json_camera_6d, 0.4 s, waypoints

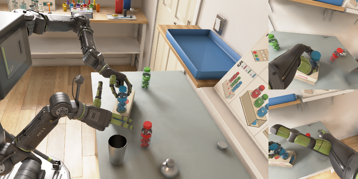R -102 108 975, 18 22 96, 93 27 -24, 96, tips 123 4 33, 26 143 97, 4 153 102, -10 38 59, -27 36 54. L -58 22 1170, 21 97 -11, -92 16 -36, 40, tips 15 -21 124, 24 -75 125, 6 -77 125, -10 -43 56, -22 -41 51. Base. Camera 1610, 9 -82 -57
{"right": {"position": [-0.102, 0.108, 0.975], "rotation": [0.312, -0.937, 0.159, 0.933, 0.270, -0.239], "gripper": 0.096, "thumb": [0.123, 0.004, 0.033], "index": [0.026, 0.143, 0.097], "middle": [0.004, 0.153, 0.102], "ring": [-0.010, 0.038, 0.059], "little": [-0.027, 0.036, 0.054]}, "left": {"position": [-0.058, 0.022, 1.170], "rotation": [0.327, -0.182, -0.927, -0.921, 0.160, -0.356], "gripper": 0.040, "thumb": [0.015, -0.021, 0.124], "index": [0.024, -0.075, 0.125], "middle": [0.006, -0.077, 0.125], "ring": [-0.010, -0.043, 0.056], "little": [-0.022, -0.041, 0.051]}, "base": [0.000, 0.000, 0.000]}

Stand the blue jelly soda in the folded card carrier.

{"right": {"position": [-0.102, 0.108, 0.975], "rotation": [0.312, -0.937, 0.160, 0.933, 0.270, -0.239], "gripper": 0.096, "thumb": [0.122, 0.004, 0.033], "index": [0.026, 0.143, 0.097], "middle": [0.004, 0.153, 0.102], "ring": [-0.010, 0.038, 0.059], "little": [-0.027, 0.036, 0.054]}, "left": {"position": [-0.059, 0.031, 1.176], "rotation": [0.327, -0.181, -0.928, -0.921, 0.161, -0.356], "gripper": 0.026, "thumb": [0.017, -0.039, 0.120], "index": [0.023, -0.064, 0.123], "middle": [0.006, -0.068, 0.123], "ring": [-0.010, -0.043, 0.055], "little": [-0.021, -0.041, 0.051]}, "base": [0.000, 0.000, 0.000]}
